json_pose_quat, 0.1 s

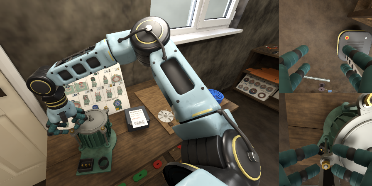R 501 -114 173, 2 1 -100, -23 -97 -1, 17, tips 19 -17 109, 19 17 109, -19 17 109, -19 -17 109. L 303 401 241, 0 0 -100, 0 -100 0, 56, tips 19 36 131, 19 -36 131, -19 -37 131, -19 36 131. Base. Head -49 37. Camera 109 -64 574, 52 -60 -61, -76 -65 0
{"right": {"position": [0.501, -0.114, 0.173], "rotation": [0.006, -0.993, 0.118, -0.009], "gripper": 0.017, "thumb": [0.019, -0.017, 0.109], "index": [0.019, 0.017, 0.109], "middle": [-0.019, 0.017, 0.109], "ring": [-0.019, -0.017, 0.109]}, "left": {"position": [0.303, 0.401, 0.241], "rotation": [0.002, 1.000, 0.001, 0.002], "gripper": 0.056, "thumb": [0.019, 0.036, 0.131], "index": [0.019, -0.036, 0.131], "middle": [-0.019, -0.037, 0.131], "ring": [-0.019, 0.036, 0.131]}, "base": [0.000, 0.000, 0.000], "head": [-0.861, 0.654]}

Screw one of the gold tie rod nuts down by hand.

{"right": {"position": [0.501, -0.114, 0.177], "gripper": 0.018}, "left": {"index": [0.019, -0.037, 0.131]}, "head": [-0.860, 0.654]}
